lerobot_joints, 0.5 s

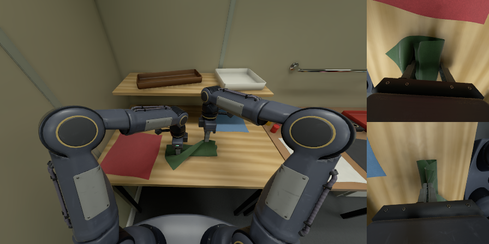R joints -12 30 12 82 -20 87 -59, 447 -115 83, -19 0 -98, -98 3 19, 2. L joints -25 34 9 95 -24 65 -46, 434 24 15, 0 0 -100, 100 -2 0, 57. Torso joints 309. Base. Head 0 42. Camera 56 0 549, 74 0 -67, 0 -100 0
{"right_j1.pos": -12.2, "right_j2.pos": 29.7, "right_j3.pos": 12.1, "right_j4.pos": 82.4, "right_j5.pos": -19.6, "right_j6.pos": 87.3, "right_j7.pos": -58.8, "right_grip.pos": 2, "left_j1.pos": -24.5, "left_j2.pos": 33.8, "left_j3.pos": 8.7, "left_j4.pos": 94.6, "left_j5.pos": -24.3, "left_j6.pos": 65.0, "left_j7.pos": -46.2, "left_grip.pos": 52, "t1.pos": 309.0, "forward.pos": 0.0, "left.pos": 0.0, "turn_left.pos": 0.0, "pan.pos": -0.1, "tilt.pos": 42.1}

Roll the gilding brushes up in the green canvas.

{"right_j1.pos": -10.9, "right_j2.pos": 35.6, "right_j3.pos": 11.4, "right_j4.pos": 77.9, "right_j5.pos": -19.8, "right_j6.pos": 87.9, "right_j7.pos": -60.5, "right_grip.pos": 3, "left_j1.pos": -24.5, "left_j2.pos": 33.8, "left_j3.pos": 8.7, "left_j4.pos": 94.7, "left_j5.pos": -24.3, "left_j6.pos": 65.0, "left_j7.pos": -46.2, "left_grip.pos": 47, "t1.pos": 308.9, "forward.pos": 0.0, "left.pos": 0.0, "turn_left.pos": 0.0, "pan.pos": -0.1, "tilt.pos": 42.2}
